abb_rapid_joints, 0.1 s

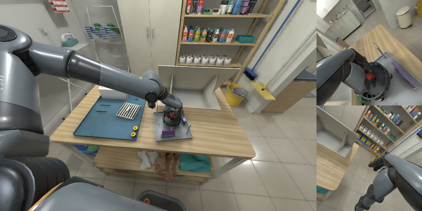R joints 6 81 52 103 -94 111 -172, 379 -419 372, 1 0 -100, 100 0 1, 96, tips 17 -13 122, 29 106 123, 6 107 125, -18 107 121. L joints 105 69 -107 127 103 -27 -4, 481 36 87, 0 0 -100, -29 96 0, 16, tips 17 -29 123, 25 -60 123, 6 -63 124, -14 -43 56. Torso joints 595. Base. Head 15 45. Camera 127 20 512, 68 18 -71, 25 -97 0
T_ROB_R: MoveAbsJ [6.5,81.0,51.9,103.5,-94.1,111.5,-172.2], vmax, fine, tool0;
T_ROB_R: g_MoveTo 96.0;
T_ROB_R: Set_thumb [16.9,-12.7,121.9];
T_ROB_R: Set_index [29.1,106.0,123.5];
T_ROB_R: Set_middle [5.6,107.0,124.6];
T_ROB_R: Set_ring [-18.0,106.8,121.1];
T_ROB_L: MoveAbsJ [105.4,69.4,-107.2,127.1,103.0,-27.2,-4.0], vmax, fine, tool0;
T_ROB_L: g_MoveTo 16.0;
T_ROB_L: Set_thumb [17.4,-29.4,122.8];
T_ROB_L: Set_index [24.8,-60.4,123.0];
T_ROB_L: Set_middle [5.6,-63.4,123.8];
T_ROB_L: Set_ring [-13.5,-42.6,56.1];
Set_torso [594.7];
Set_base [0.0,0.0,0.0];
Set_head [14.6,45.2];

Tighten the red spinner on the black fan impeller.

T_ROB_R: MoveAbsJ [6.4,80.8,52.0,103.4,-94.2,111.5,-172.3], vmax, fine, tool0;
T_ROB_R: Set_thumb [16.8,-12.7,121.9];
T_ROB_R: Set_index [29.1,105.9,123.5];
T_ROB_L: MoveAbsJ [96.2,68.4,-94.7,121.2,117.4,-37.3,-28.5], vmax, fine, tool0;
T_ROB_L: g_MoveTo 1.0;
T_ROB_L: Set_thumb [17.4,-40.4,119.8];
T_ROB_L: Set_index [24.8,-57.4,122.1];
T_ROB_L: Set_middle [5.6,-57.4,121.8];
T_ROB_L: Set_ring [-13.4,-42.6,56.0];
Set_base [0.1,0.0,0.0];
